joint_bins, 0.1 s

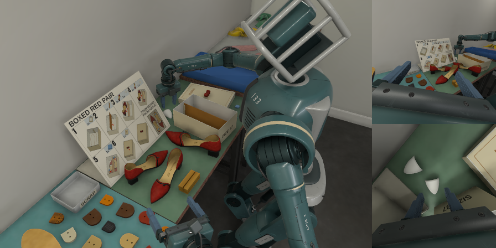R joints 65 48 -68 81 -109 87 74, 534 -320 72, 6 -1 -100, -70 -71 -3, 52. L joints -29 30 60 120 126 -78 107, 305 380 264, 68 -73 -7, -72 -64 -24, 110. Torso joints 380. Base. Camera 140 797 924, 20 -74 -64, -97 -24 -3

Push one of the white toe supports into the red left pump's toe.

128 128 129 126 129 127 127 120 128 128 128 128 128 128 128 255 128 128 128 128
